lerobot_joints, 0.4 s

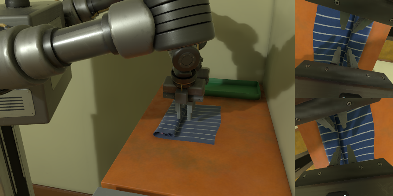R joints 107 21 -105 111 -62 6 113, 498 -76 895, 9 24 -97, 93 -37 -1, 20. L joints 111 2 -115 88 -55 26 69, 523 -8 896, -7 -17 -98, -93 36 1, 20. Torso joints 638. Base. Camera 337 -831 1283, 6 92 -40, 100 -8 -2
{"right_j1.pos": 106.9, "right_j2.pos": 21.2, "right_j3.pos": -105.5, "right_j4.pos": 111.5, "right_j5.pos": -61.5, "right_j6.pos": 6.0, "right_j7.pos": 113.4, "right_grip.pos": 18, "left_j1.pos": 111.1, "left_j2.pos": 2.2, "left_j3.pos": -115.4, "left_j4.pos": 88.0, "left_j5.pos": -55.5, "left_j6.pos": 26.5, "left_j7.pos": 68.9, "left_grip.pos": 18, "t1.pos": 637.6, "forward.pos": 0.0, "left.pos": 0.0, "turn_left.pos": 0.0}

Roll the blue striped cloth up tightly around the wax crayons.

{"right_j1.pos": 108.3, "right_j2.pos": 19.0, "right_j3.pos": -102.2, "right_j4.pos": 121.0, "right_j5.pos": -63.1, "right_j6.pos": 3.5, "right_j7.pos": 124.9, "right_grip.pos": 33, "left_j1.pos": 112.8, "left_j2.pos": 7.4, "left_j3.pos": -111.5, "left_j4.pos": 102.4, "left_j5.pos": -56.3, "left_j6.pos": 21.1, "left_j7.pos": 76.9, "left_grip.pos": 33, "t1.pos": 637.5, "forward.pos": 0.1, "left.pos": 0.0, "turn_left.pos": 0.0}
